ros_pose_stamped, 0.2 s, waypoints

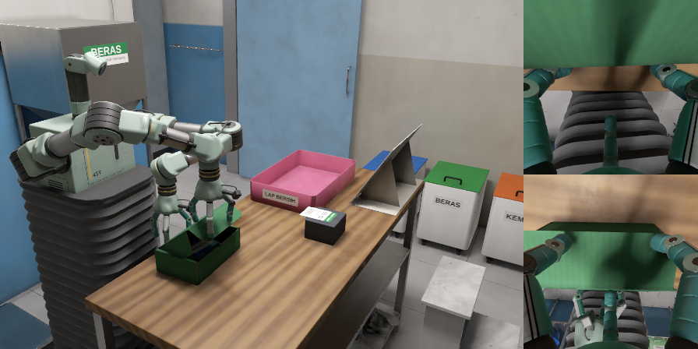R 532 -9 1014, -1 3 -100, -49 -87 -2, 100, tips 0 -58 147, 51 29 146, -51 29 147. L 345 16 902, 7 -10 -99, 50 -86 12, 100, tips 0 59 147, 50 -29 147, -50 -29 147. Base. Camera 1236 -998 1664, -44 81 -38, 88 48 1
right_pose: {position: {x: 0.5323, y: -0.0086, z: 1.0145}, orientation: {x: -0.967, y: 0.254, z: 0.011, w: 0.014}}
right_gripper: {position: 0.1004}
right_thumb: {thumb_x: 0.0000, thumb_y: -0.0580, thumb_z: 0.1467}
right_index: {index_x: 0.0506, index_y: 0.0289, index_z: 0.1464}
right_middle: {middle_x: -0.0506, middle_y: 0.0288, middle_z: 0.1467}
left_pose: {position: {x: 0.3449, y: 0.0156, z: 0.9022}, orientation: {x: 0.963, y: 0.262, z: 0.021, w: 0.058}}
left_gripper: {position: 0.1004}
left_thumb: {thumb_x: 0.0000, thumb_y: 0.0585, thumb_z: 0.1468}
left_index: {index_x: 0.0501, index_y: -0.0289, index_z: 0.1465}
left_middle: {middle_x: -0.0504, middle_y: -0.0291, middle_z: 0.1467}
base: {forward: 0.0000, left: 0.0000, turn_left: 0.000}

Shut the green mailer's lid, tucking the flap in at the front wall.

right_pose: {position: {x: 0.5269, y: -0.0084, z: 0.9919}, orientation: {x: -0.963, y: 0.254, z: 0.088, w: -0.008}}
right_gripper: {position: 0.0995}
right_thumb: {thumb_x: 0.0000, thumb_y: -0.0579, thumb_z: 0.1468}
right_index: {index_x: 0.0509, index_y: 0.0292, index_z: 0.1465}
right_middle: {middle_x: -0.0500, middle_y: 0.0295, middle_z: 0.1463}
left_pose: {position: {x: 0.3457, y: 0.0152, z: 0.9018}, orientation: {x: 0.963, y: 0.261, z: 0.020, w: 0.062}}
left_gripper: {position: 0.1019}
left_thumb: {thumb_x: 0.0000, thumb_y: 0.0589, thumb_z: 0.1463}
left_index: {index_x: 0.0507, index_y: -0.0295, index_z: 0.1466}
left_middle: {middle_x: -0.0503, middle_y: -0.0285, middle_z: 0.1463}
base: {forward: 0.0003, left: 0.0000, turn_left: 0.000}
